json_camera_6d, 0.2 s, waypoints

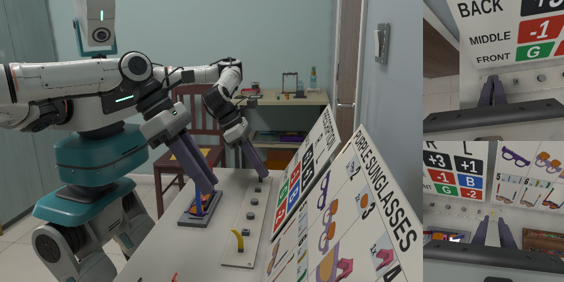R -6 84 695, 55 83 13, -24 30 -92, 27. L 152 93 1038, 53 84 13, -24 30 -92, 6. Base. Camera 438, -6 -95 -29
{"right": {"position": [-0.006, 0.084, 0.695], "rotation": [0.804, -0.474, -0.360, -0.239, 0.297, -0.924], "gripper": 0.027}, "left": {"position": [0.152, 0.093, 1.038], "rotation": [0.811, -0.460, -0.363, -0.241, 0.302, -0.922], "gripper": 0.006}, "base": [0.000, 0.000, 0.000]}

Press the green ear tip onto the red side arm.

{"right": {"position": [-0.006, 0.084, 0.695], "rotation": [0.804, -0.474, -0.360, -0.239, 0.297, -0.924], "gripper": 0.027}, "left": {"position": [0.152, 0.093, 1.037], "rotation": [0.811, -0.460, -0.363, -0.242, 0.302, -0.922], "gripper": 0.000}, "base": [0.000, 0.000, 0.000]}
